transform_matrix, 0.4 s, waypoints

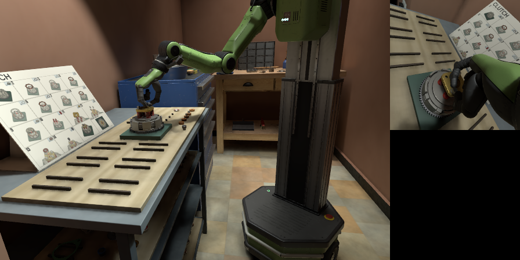R 691 -225 930, 0 0 -100, 98 -19 0, 0, tips 10 36 106, 26 53 107, 6 45 70, -10 42 62. Base. Camera 1144 553 1121, -62 -72 -31, -75 66 -5
matrix: 0.185 0.983 -0.003 0.691 0.983 -0.185 0.003 -0.225 0.003 -0.004 -1.000 0.930; gripper: 0.000; thumb: 0.010 0.036 0.106; index: 0.026 0.053 0.107; middle: 0.006 0.045 0.070; ring: -0.010 0.042 0.062
base: 0.000 0.000 0.000

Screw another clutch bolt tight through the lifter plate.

matrix: 0.184 0.983 -0.002 0.691 0.983 -0.184 0.005 -0.225 0.004 -0.003 -1.000 0.931; thumb: 0.018 0.043 0.103; index: 0.022 0.046 0.104
base: 0.000 0.000 -0.001
